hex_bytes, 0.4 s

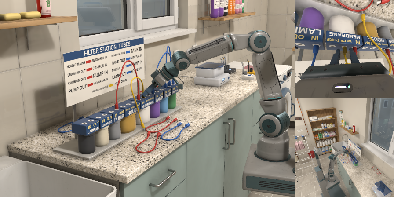R -18 463 1804, -71 68 14, -19 1 -98, 30. Base. Camera 1523, -1 26 96, 100 2 0

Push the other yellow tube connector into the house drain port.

9C08695F6800800800BB3800800800
